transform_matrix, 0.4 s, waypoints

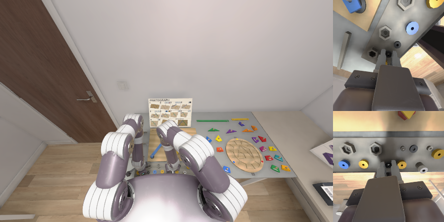R 251 -45 25, 0 0 -100, 18 -98 0, 18. L 256 170 24, 1 0 -100, -91 -40 0, 18. Base. Camera 22 1 954, 67 -1 -74, -2 -100 0
right matrix: 0.983 0.181 0.002 0.251 0.181 -0.983 -0.002 -0.045 0.001 0.002 -1.000 0.025; gripper: 0.018
left matrix: 0.404 -0.915 0.005 0.256 -0.915 -0.404 -0.002 0.170 0.004 -0.004 -1.000 0.024; gripper: 0.018
base: 0.000 0.000 0.000

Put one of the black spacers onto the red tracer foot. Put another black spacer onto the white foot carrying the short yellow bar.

right matrix: 0.984 0.180 0.002 0.342 0.180 -0.984 -0.002 -0.093 0.001 0.003 -1.000 0.077; gripper: 0.000
left matrix: 0.403 -0.915 0.004 0.313 -0.915 -0.403 -0.001 0.081 0.002 -0.003 -1.000 0.060; gripper: 0.000
